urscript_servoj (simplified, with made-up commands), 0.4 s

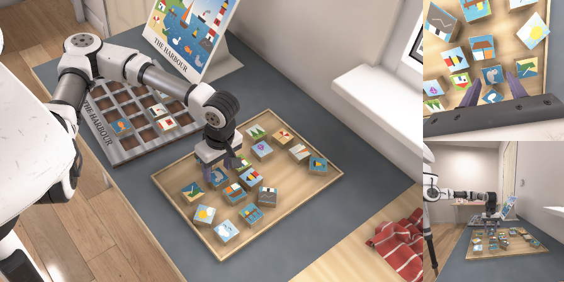R joints -49 87 92 127 93 90 20, 611 -94 54, 0 0 -100, -99 13 0, 55. Torso joints 582. Base. Camera 100 -552 982, 47 44 -76, 71 -71 3
servoj([-0.8622, 1.5215, 1.6122, 2.2167, 1.6312, 1.5675, 0.3417])
rq_move(127)
set_torso([0.582])
set_base([0.000, 0.000, 0.0000])

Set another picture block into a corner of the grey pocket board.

servoj([-0.8593, 1.4978, 1.6644, 2.2079, 1.6814, 1.5393, 0.3442])
set_base([0.000, 0.000, 0.0001])
